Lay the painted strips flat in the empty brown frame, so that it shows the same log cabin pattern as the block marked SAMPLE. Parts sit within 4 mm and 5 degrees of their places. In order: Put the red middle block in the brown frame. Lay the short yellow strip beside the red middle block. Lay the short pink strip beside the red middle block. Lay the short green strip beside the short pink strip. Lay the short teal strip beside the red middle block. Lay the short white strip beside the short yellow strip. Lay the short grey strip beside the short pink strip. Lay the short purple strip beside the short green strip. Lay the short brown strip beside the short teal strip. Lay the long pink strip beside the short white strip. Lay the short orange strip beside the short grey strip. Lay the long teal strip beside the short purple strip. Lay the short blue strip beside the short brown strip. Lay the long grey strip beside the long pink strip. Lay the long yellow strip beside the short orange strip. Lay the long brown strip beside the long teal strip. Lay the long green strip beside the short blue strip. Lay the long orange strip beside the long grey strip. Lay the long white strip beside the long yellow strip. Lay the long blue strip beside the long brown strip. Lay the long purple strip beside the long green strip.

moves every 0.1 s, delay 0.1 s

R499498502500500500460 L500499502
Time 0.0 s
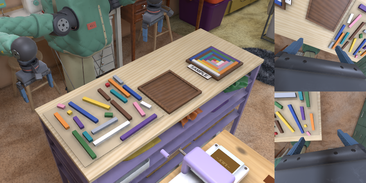C542 R396690454500600500437500422110e290653521 L516677549500600500437500422110e565642664

R499498502500500500460 L503498507
R500498502500500500460 L508498514
R500498502500500500460 L516498526
R500498502499500500460 L524499539
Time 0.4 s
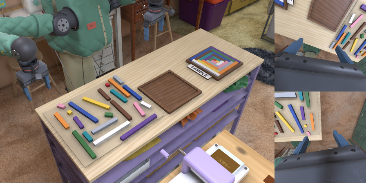C542 R396690454500600500437500422082e290653521 L518677552500600500437500422110e567643667

R500498502499500500466 L530499548e517507543
R499498502500500500500 L532499552e516508548
L533498554e515510550
R499499501 L533498554e514513551
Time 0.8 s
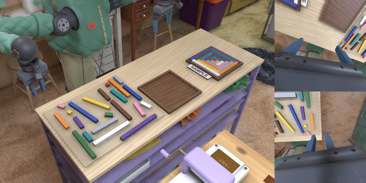C542 R396690454500600500437500422030e290653521 L530677571500600500437500422110e574645687

L532498552500500500500e511513550
L534499553e509515551
L534499554e506515551
L534499555e504517552
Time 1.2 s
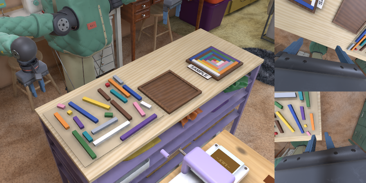C542 R396690454500600500437500422030e290654521 L545677596500600499437500422110e578651712

L533499554e501516550
L534499554e498515550
L532499552
L529499547
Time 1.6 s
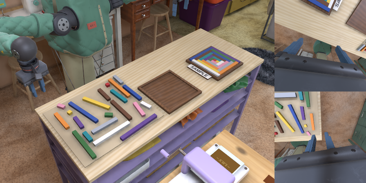C542 R396690454500600500437500422030e290654521 L560677620500600499437500422110e578657737

L523499538
L517499527
L508499514
L503499506
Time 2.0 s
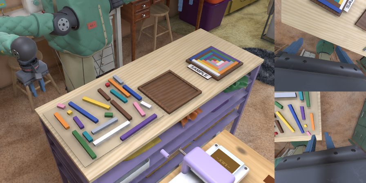C542 R396690454500600500437500422030e290654521 L568678633500600499437500422110e576664753

hold
hold
hold
hold
hold
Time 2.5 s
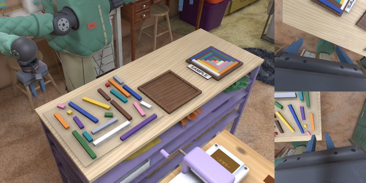C542 R396690454500600500437500422030e290654521 L569678635500600500437500422110e575664754

R499497503 L500498503
R499496504
hold
hold
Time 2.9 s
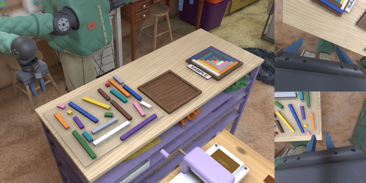C542 R396690454500600500437500422030e290654521 L569677635500600500437500422110e575664754

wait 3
R499499502
R498500502
R498500502
R499501503500499499500
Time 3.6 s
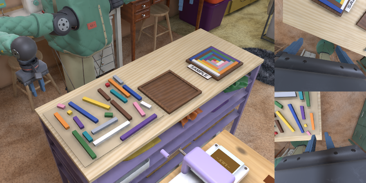C542 R396690454500600500437500422030e290654521 L569677635500600500437500422110e575664754

R499502503
R498503503501499499500
R498504504
R498505504501499499500
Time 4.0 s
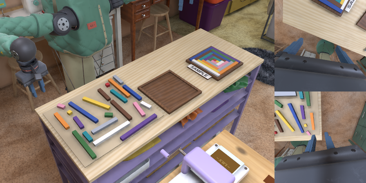C542 R396691455501600501438502421030e289656521 L569677635500600500437500422110e575664754

R498505504501499499500
R498506504501499499500
R498507505501499499500e500510496
R499508506501498498500e499515495
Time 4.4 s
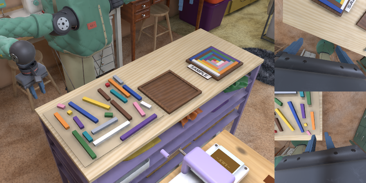C542 R395694456503600503439504421030e287658522 L569677635500600500437500422110e575664754

R499508506501498498500e499515495
R500509505501498498500e501514494
R501510506502498498500e500517494
R502510507502497498500e501518493 L500499502
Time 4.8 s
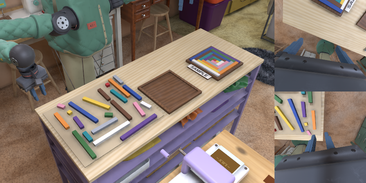C542 R395699458505600505442507419030e286662522 L569677635500600500437500422110e575664754

R503510508501497498500e501519493
R504511508501497498500e502520492
R505512508502496498500e502520492
R506512509502496497500e503522491
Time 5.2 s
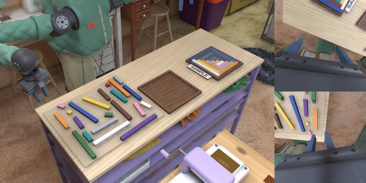C542 R396704460508599507445511417030e284668521 L569677635500600500437500422110e575664754

R507511510502496497500e503524491
R509511510502496498500e506523489
R511512510501495498500e505523490
R512511511501495497500e506522490
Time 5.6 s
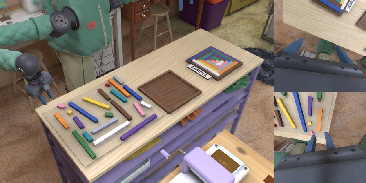C542 R399709463511599511450515414030e284675519 L569677635500600500437500422110e575664754

R513511512502495497500e507524489
R514510512502494497500e509523488
R515510513501494497500e509521489
R516510514501494498500e511519488
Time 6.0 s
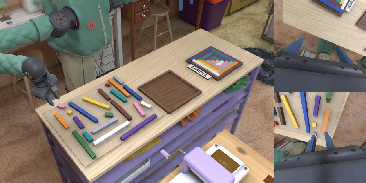C542 R405716468515598515459519411030e286683516 L569677635500600500437500422110e575664754

R518508515501493498500e511517488
R519508515501493497500e512518487
R520507516501493497500e513518487
R521506517501492497500e514515487
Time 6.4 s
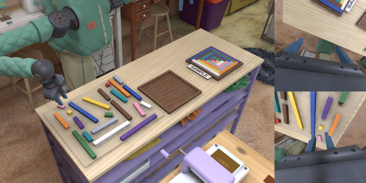C542 R413720474516597518469522408030e289689513 L569677635500600500437500422110e575664754

R521505517500492498500e516513487
R521504517500493498500e517513487
R521503518500492498500e517512487
R522503519500491498500e518512486
